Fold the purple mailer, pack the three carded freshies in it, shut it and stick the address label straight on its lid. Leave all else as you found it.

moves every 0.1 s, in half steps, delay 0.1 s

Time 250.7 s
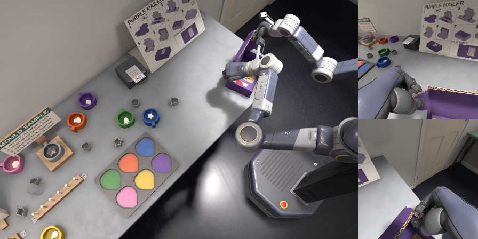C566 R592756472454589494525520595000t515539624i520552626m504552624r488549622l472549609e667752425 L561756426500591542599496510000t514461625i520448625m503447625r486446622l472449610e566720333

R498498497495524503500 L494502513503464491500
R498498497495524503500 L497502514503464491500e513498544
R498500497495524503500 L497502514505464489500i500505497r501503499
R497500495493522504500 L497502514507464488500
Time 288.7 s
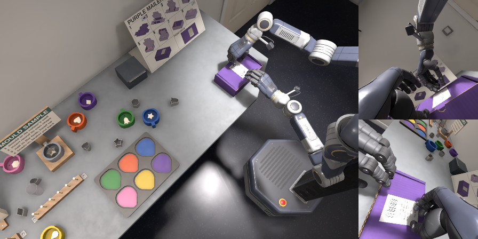C566 R576773450509599505411510455017t515532624i521565626m504562625r487563621l472564609e664741439 L589768423445559559540581456050t515485624i521421626m504421625r487420621l473418610e660768310

R517496486 L488488472495508496500e509494489
R514500486500502500500 L490488471495508496500
R513504487 L492488469494510494500
R511506488500502500500 L490488471492510496500
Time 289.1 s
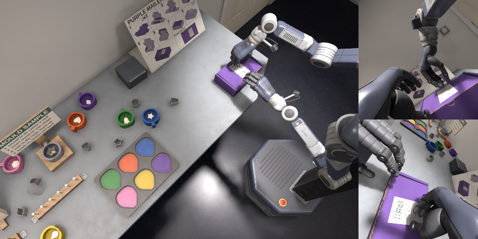C566 R580773448509599504410510457015t515532624i521562625m504562625r487563621l472564609e667745438 L586766417451563560540577451050t515486624i521421626m504421625r487420621l473418610e657767304

R509506489 L488488472492510496500
R511508491 L488488472493510493500
R508514494 L491488472493510493500
R505518497 L493490476494508494500
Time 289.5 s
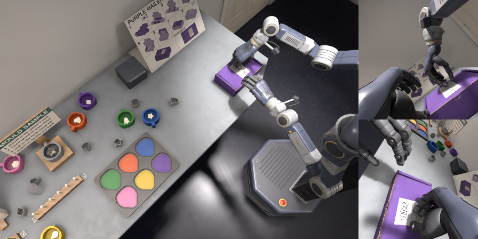C566 R582775446509599504410510458015t515532624i521562625m504562625r487563621l472564609e669747437 L584764410459569560539573443050t515486624i521421626m504421625r487420621l473418610e648768297

R503512498 L496494483
L498498494
R503498501i500501501 L500500500500500500500
R505490497
